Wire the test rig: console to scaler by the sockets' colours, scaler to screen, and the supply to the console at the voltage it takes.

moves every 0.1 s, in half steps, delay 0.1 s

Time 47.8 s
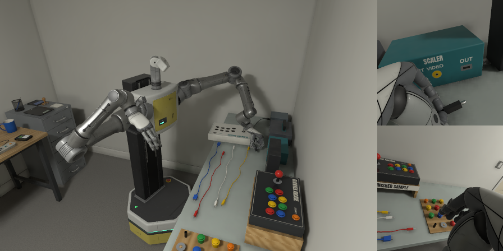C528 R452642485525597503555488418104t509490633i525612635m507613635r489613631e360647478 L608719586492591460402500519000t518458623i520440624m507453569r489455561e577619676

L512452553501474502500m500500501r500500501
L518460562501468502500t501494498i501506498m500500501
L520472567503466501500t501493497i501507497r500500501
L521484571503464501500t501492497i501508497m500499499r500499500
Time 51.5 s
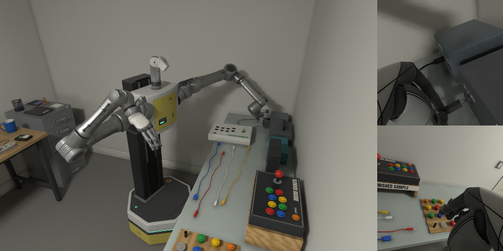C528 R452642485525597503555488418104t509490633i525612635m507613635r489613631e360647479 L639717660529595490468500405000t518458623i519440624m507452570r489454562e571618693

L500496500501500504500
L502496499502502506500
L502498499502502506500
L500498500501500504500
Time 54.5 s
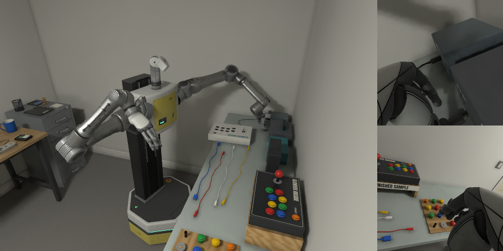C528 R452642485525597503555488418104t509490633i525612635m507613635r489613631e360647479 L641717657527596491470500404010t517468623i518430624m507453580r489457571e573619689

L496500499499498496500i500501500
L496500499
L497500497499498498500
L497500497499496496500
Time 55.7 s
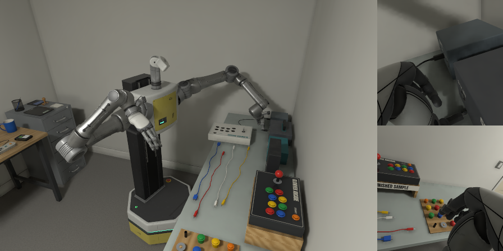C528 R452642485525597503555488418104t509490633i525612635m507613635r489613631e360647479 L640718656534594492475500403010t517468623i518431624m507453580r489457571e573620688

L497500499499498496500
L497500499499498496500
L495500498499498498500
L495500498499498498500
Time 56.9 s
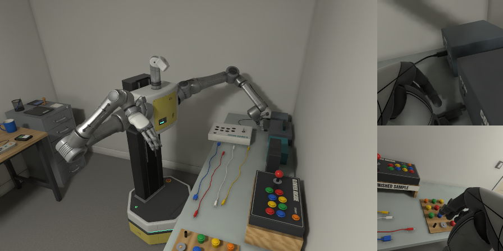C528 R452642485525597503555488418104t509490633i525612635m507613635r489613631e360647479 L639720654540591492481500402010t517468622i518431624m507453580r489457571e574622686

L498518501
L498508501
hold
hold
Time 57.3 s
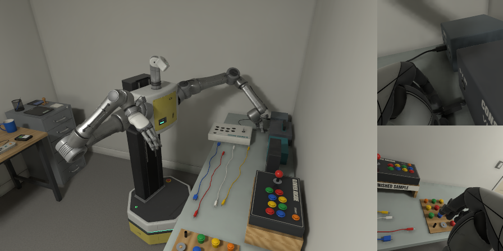C528 R452642485525597503555488418104t509490633i525612635m507613635r489613631e360647479 L639724654541591492481500402010t517468622i518431623m507453580r489457571e575624685

Lt500498500i500502500
Lt501496500i501505500
hold
Lt500496501i500504501
Lt501496501i500504501
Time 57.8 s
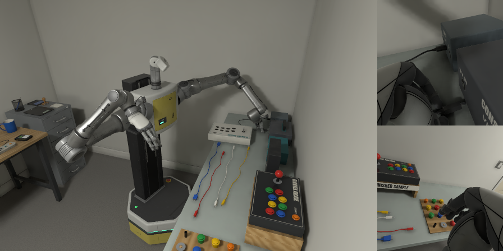C528 R452642485525597503555488418104t509490633i525612635m507613635r489613631e360647479 L639724654540591492481500402004t517465622i519435623m507453580r489457571e575624685

Li500504501
Lt501495500i501505500
Lt501495500i501505500
Lt500498500i499500500
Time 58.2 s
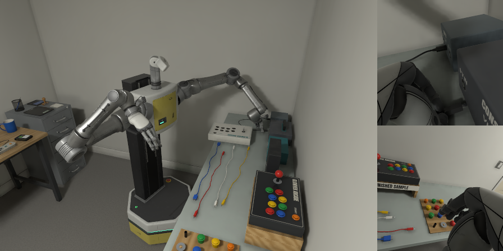C528 R452642485525597503555488418104t509490633i525612635m507613635r489613631e360647479 L639724654540591492481500402000t518460622i519439624m507453580r489457571e575624685

Lt500497499i500503499r500500499
Lt501494497i501506496m500500497r500500497
Lt501491496i502509495
Lt501490497i502509496m500500496r500500497
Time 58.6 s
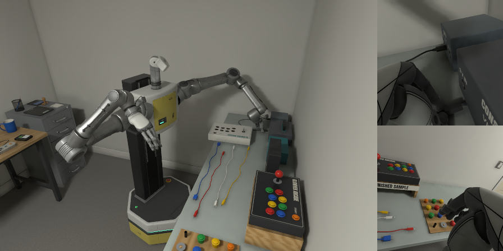C528 R452642485525597503555488418104t509490633i525612635m507613635r489613631e360647479 L639724654540591492481500402000t518459622i519440623m507453579r489456570e575624685

Lt501491497m500500497r500500497
Lt501491497m500500497r500500497
Lt501491497i501509496m500500497r500500497
hold
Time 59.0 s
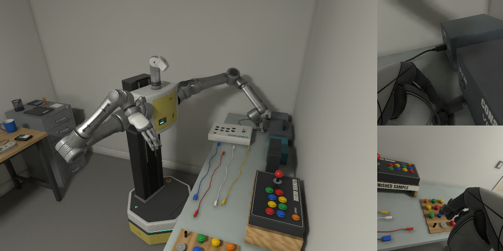C528 R452642485525597503555488418104t509490633i525612635m507613635r489613631e360647479 L639724654540591492481500402000t518459622i520441623m507453575r489456567e575624685

L499500503t501491497m500500497r500499497
L497494503
L496486506501500502500t501490497m500500497r500499497
L496480506501502504500t501492497i501507497m500500497r500499498
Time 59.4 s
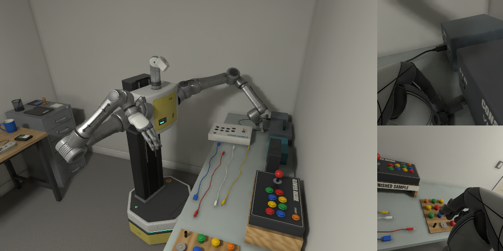C528 R452642485525597503555488418104t509490633i525612635m507613635r489613631e360647479 L639724654540591492481500402000t518459622i520442623m507453571r489456563e575623685

L496480508501504504500t501495498i501504498m500499497
L498484511501506504500m500499499r500499500
L498488513502506506500m500500501
L500488513501506508500
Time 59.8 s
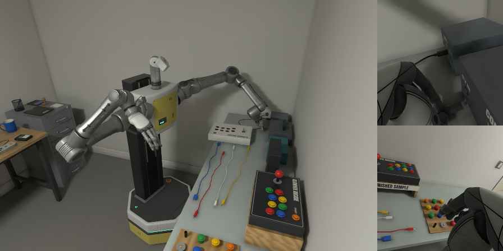C528 R452642485525597503555488418104t509490633i525612635m507613635r489613631e360647479 L638720656537592492478500402000t518459623i520441623m507452568r489455561e573621688

L500488513500506506500r500500501
L500488513502506506500
L500490511502506506500
L500490511502504506500
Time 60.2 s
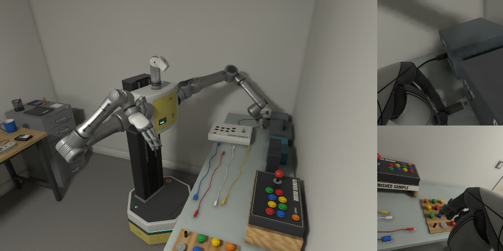C528 R452642485525597503555488418104t509490633i525612635m507613635r489613631e360647479 L638718659532594492474500404000t518459623i520441623m507452570r489454562e572620691

L499490509501504504500
hold
hold
hold
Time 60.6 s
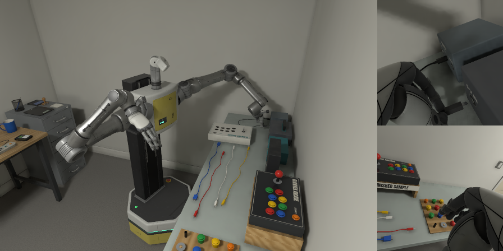C528 R452642485525597503555488418104t509490633i525612635m507613635r489613631e360647479 L638717660529595492471500404000t518459623i520441623m507452570r489454562e571619693

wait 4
L502496499
L508496497
L507496495
L506498498
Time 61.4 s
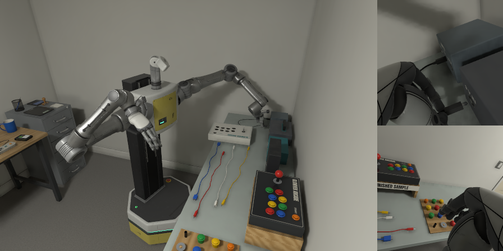C528 R452642485525597503555488418104t509490633i525612635m507613635r489613631e360647479 L639717660529595492471500404000t518459623i520441623m507452570r489454562e571619692

L506496498
L504496499
L504498499
L504498499
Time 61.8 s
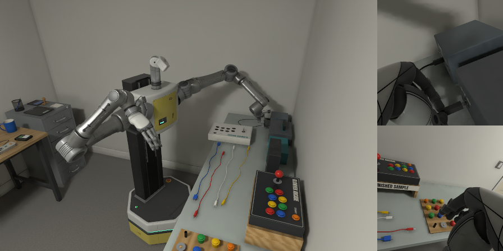C528 R452642485525597503555488418104t509490633i525612635m507613635r489613631e360647479 L641716659529595492471500404000t518459623i520441623m507452570r489454562e572619691

L504498499
Lt500494498i500506498
Lt501493497i501507497r500500499
Lt501492497m500499499
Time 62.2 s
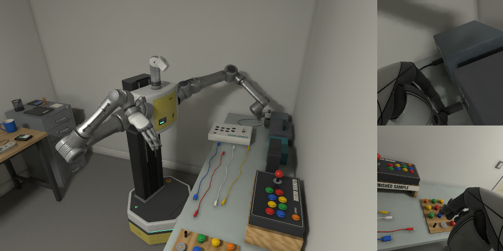C528 R452642485525597503555488418104t509490633i525612635m507613635r489613631e360647478 L641716659529595492471501404000t518459623i520441623m507452570r489454562e572619691

Lt501491496i502508496r500499498
L502498499t501489496i501510495
L506498498t501489496i501510495m500500499
L509498497t501489496
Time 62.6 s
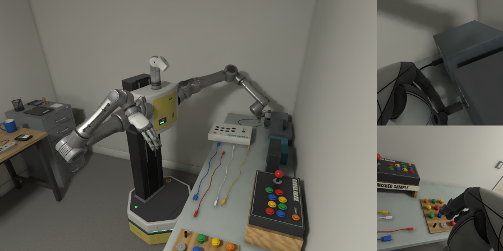C528 R452642485525597503555488418104t509490633i525612635m507613635r489613631e360647479 L641716659529595492471501404000t518459623i519441623m507451569r489453560e572620691

L511498496t501489495
L513498493
L514498493
L511498494
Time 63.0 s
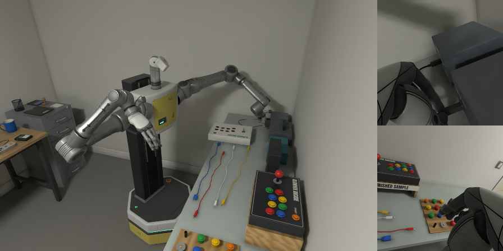C528 R452641485525597503555488418104t509490633i525612635m507613635r489613631e360646478 L643716658529595492471501404000t518459623i519442623m507452568r489453560e573620689

L509498495
hold
hold
L505498496
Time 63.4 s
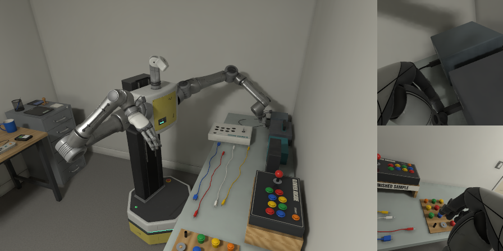C528 R452641485525597503555488418104t509490633i525612635m507613635r489613631e360646478 L643716658529595492471501404000t518459623i519442623m507452568r489453560e573620689

L501498497t501489496
L499498498t500494497i501505497m500500502r500501502
L497498499t500502499i500496499m499500505r500501506
L497498499t499508499i499491500m499501510r500504508
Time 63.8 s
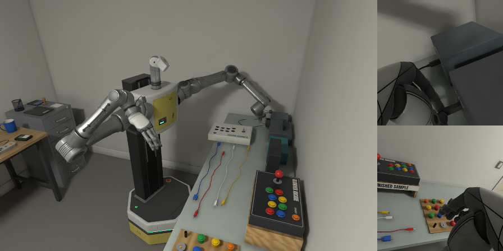C528 R452642485525597503555488417104t509490633i525612635m507613635r489613631e360646479 L643716658529595492471501404000t518459622i519441623m507452569r489454561e573620689

L496498499t499509500i499490501m500501506r500502508
L494498502i499491501m500500503
L493494505i499497500m500500502r500500503
L492484503m500500504
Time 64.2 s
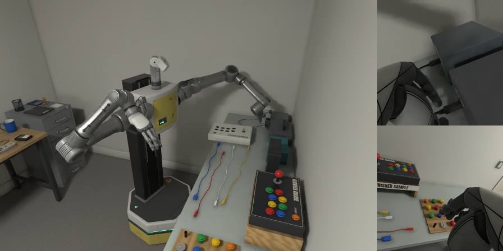C528 R452642485525597503555488417104t509490633i525612635m507613635r489613631e360647479 L642716658529595492471501404010t517467622i518430624m507452576r489456570e572620690

L494472502
L492460503i500501500e491480510
L485452499500496500500e490474508
L470462477498486501500i500501500
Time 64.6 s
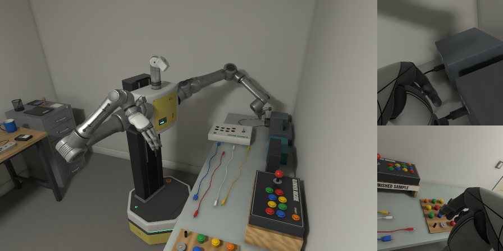C528 R452642485525597503555488418104t509490633i525612635m507613635r489613631e360647479 L641710659529595492471500404010t517468622i518430624m507453580r489457571e571617692

L459480451499474503500
L458494434499466504500
L458500430499464504500
L459502432499462504500
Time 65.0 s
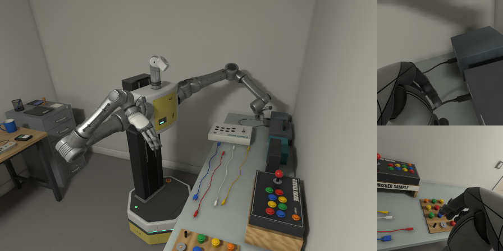C528 R452642485525597503555488417104t509490633i525612635m507613635r489613631e360646479 L633706648529596496491499400010t517468622i518431624m507453580r489457571e573615686

L460502436499462503500
L461502437497464503500
L462500439498464505500
L464500441498462505500e516518437
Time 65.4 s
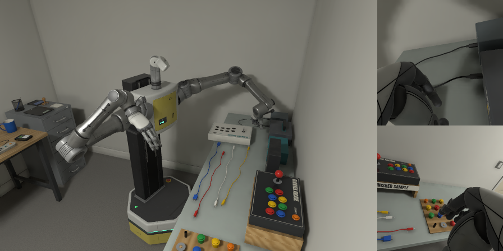C528 R452642485525597503555488418104t509490633i525612635m507613635r489613631e360647479 L624706634527596503519498402010t517468622i518431624m507453580r489457571e578618673

L464500441497462503500e513516440
L465500442499464503500e511518441
L464500445499464504500
L465500442498464505500
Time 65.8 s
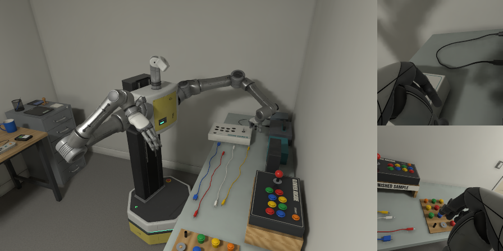C528 R452642485525597503555488417104t509490633i525612635m507613635r489613631e360647479 L616707621523597509545498411010t517468622i518431624m507453580r489457571e580622661

L465500442497464503500
L465500442497462503500
L465500442497462503500
L465504442497464503500
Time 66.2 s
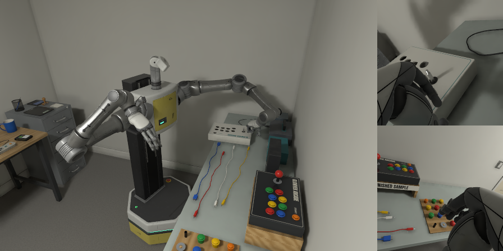C528 R452642485525597503555488417104t509490633i525612635m507613635r489613631e360647479 L608707608517598514569498427010t517468622i518431624m507453580r489457571e582627651

L465508444497468503500
L466512446497468503500
L467516448497470503500
L467518450497472503500
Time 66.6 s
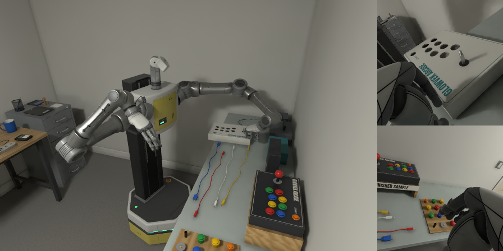C528 R452642485525597503555488417104t509490633i525612635m507613635r489613631e360647479 L601709596511598516585499447010t517468622i518431624m507453580r489457571e582632643

L469518456496476501500
L477516466498482501500
L483510476498488501500
L492506488498492501500
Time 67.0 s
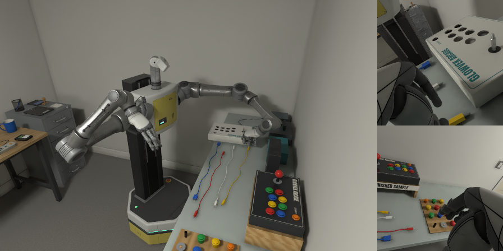C528 R452642485525597503555488417104t509490633i525612635m507613635r489613631e360647479 L595713587507598517592500462010t517468622i518431624m507453580r489457571e581638637

L497502499
hold
hold
hold
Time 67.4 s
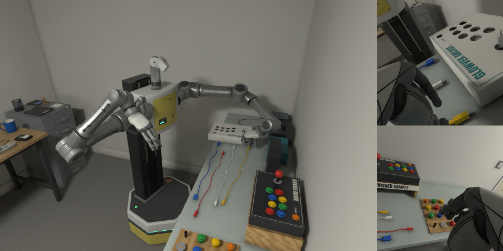C528 R452642485525597503555488418104t509490633i525612635m507613635r489613631e360647479 L594713585506598516593500464010t517468622i518431624m507453580r489457571e581639637

hold
L499498504
hold
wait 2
L499510503
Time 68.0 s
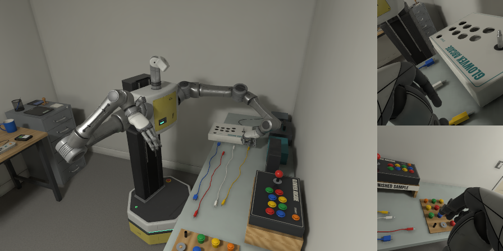C528 R452642485525597503555488418104t509490633i525612635m507613635r489613631e360647479 L594713586506598516593500464010t517468622i518431624m507453580r489457571e581639637

L499524503
L499532504500498500500
L499532503
L499530503
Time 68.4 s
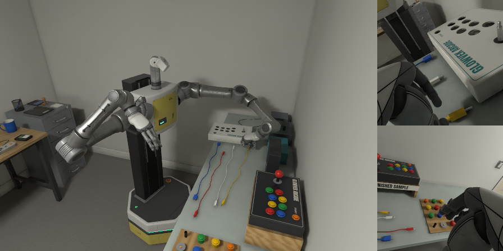C528 R452642485525597503555488418104t509490633i525612635m507613635r489613631e360647479 L594719586506598517594500465010t517468622i518431624m507453580r489457571e581641636

L499526503
L499520503
L499514503
L499508503
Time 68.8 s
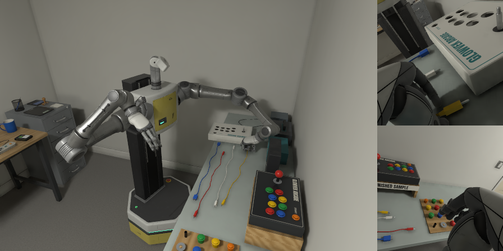C528 R452642485525597503555488418104t509490633i525612635m507613635r489613631e360647479 L594724586506598517594500465010t517468622i518431623m507453580r489457571e581645635

hold
L501504502t500496499i500503499m500500499r500500499
Lt500493498i501506498m500500496r500500497
Lt500491498i501509497
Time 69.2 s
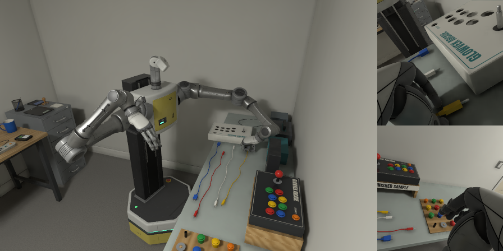C528 R452642485525597503555488418104t509490633i525612635m507613635r489613631e360647479 L594724586506598516594500465007t517466621i518432622m507453579r489457571e581645635

Lt500493499i501507498m500500497r500500497
Lt500494499i501505499m500500497r500500497
Lt500495499i501504499m500500497r500500497
Lt499497500i500503500m500500497r500500497
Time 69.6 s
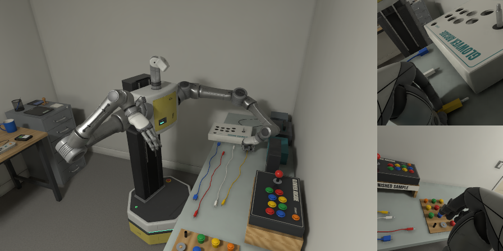C528 R452642485525597503555488417104t509490633i525612635m507613635r489613631e360647479 L594725586506598516594500465000t518459620i520440621m507453575r489457567e581646635

L499498503t499500501i499500501m500500497r500499497
L499490503m500500497r500499497
L499480504m500499497
L503466508500502500500t500498500i500501500r500498499
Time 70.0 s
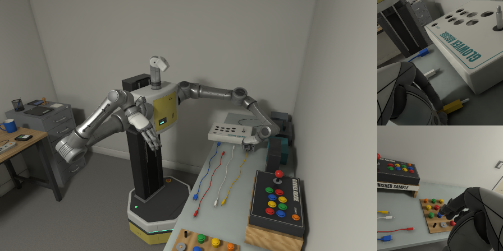C528 R452642485525597503555489418104t509490633i525612635m507613635r489613631e360647479 L594724586506598516594500465000t518459621i519439622m507453571r489456563e581645635

L505454513500506500500t500498500
L513444525499514503500t500498500i500502500m500500501
L522440539499524503500e502454518
L528446549499530503500t500498499i501503499
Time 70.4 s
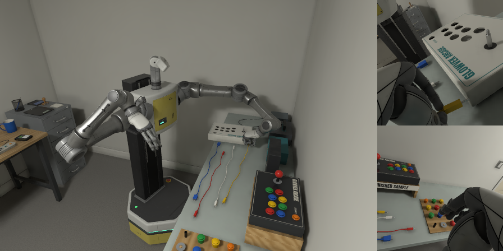C528 R452642485525597503555489418104t509490633i525612635m507613635r489613631e360647479 L597713590507599515590500457000t518459622i519439623m507452570r489454562e582639639

L529456553499534503500t500496499i501504499m500500499
L529474553501536502500t500495498i501505498r500500499
L529484551501536502500t500494498i500506498m500500498e498466513
L526492550501536502500t500493498i501507497r500500498e498464511
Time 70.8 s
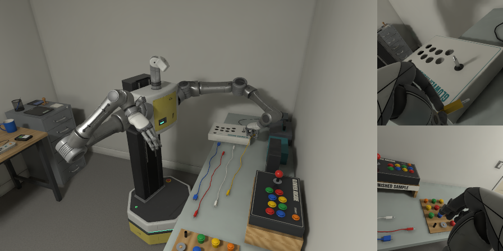C528 R452642485525597503555488418104t509490633i525612635m507613635r489613631e360647479 L603706599509599512579501438000t518458621i520440623m507452569r489454562e582630645

L526496550499536503500t500492497i501508496
L526500548499536503500t501492497m500499499
L527500548501536502500t500495498i501505498
L527498548501536502500t500497499i501503499m500500502r500500502
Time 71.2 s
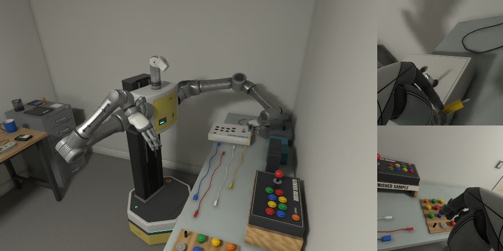C528 R452642485525597503555488418104t509490633i525612635m507613635r489613631e360647479 L609705611509599508556502417000t518458621i519441623m507451568r489454560e581624650

L526498548499536503500t500497499m500501504r500501503
L526498548499534503500r500501504
L526498548501534502500t500496499m500501503
L526498548501536502500t500496499
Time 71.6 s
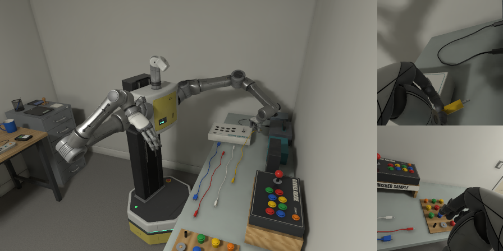C528 R452642485525597503555489418104t509490633i525612635m507613635r489613631e360647479 L615705619509599506535502406000t518458622i520440623m507452571r489455563e581621658

L527498548499536503500t500496499
L527498548499534503500t500496499
L526498548498532501500i500504498
L525498546498532501500m500500499r500500499
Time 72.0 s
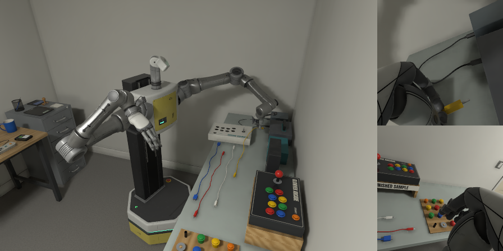C528 R452642485525597503555488418104t509490633i525612635m507613635r489613631e360647479 L622705631508600502506502400000t518458622i520440623m507453573r489455564e579618667

L524498543498530501500
L522502539501528502500m500499498
L521508535501526502500
L516524526498522501500r500499499
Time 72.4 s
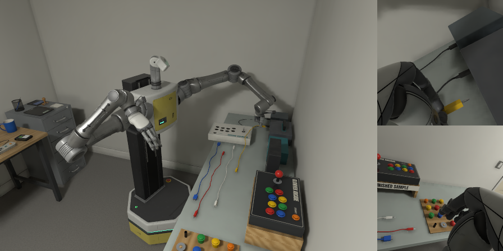C528 R452642485525597503555488418104t509490633i525612635m507613635r489613631e360647479 L627706639507600500483501401000t518458622i519441623m507452571r489455563e577616676

L512536517498516501500
L507538508500510500500
L504534501500506500500
L502528499499504498500
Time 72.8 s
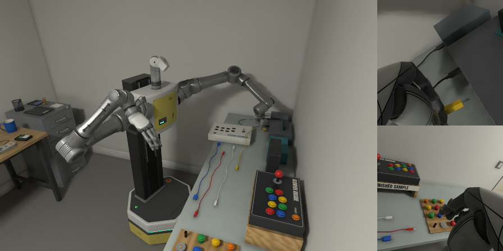C528 R452642485525597503555488418104t509490633i525612635m507613635r489613631e360647479 L630713642506600499472500404000t518458622i519441623m507452571r489454563e576618678

L500522500499504498500
L499514503
hold
hold
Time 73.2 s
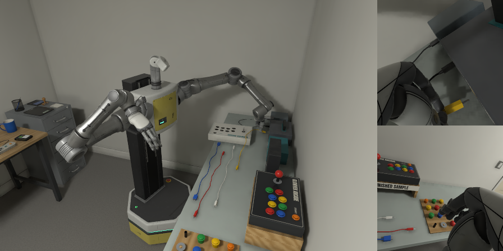C528 R452642485525597503555488418104t509490633i525612635m507613635r489613631e360647479 L630718642506600499470500405000t518458622i519441623m507452571r489454563e577621677

hold
hold
hold
L499496498
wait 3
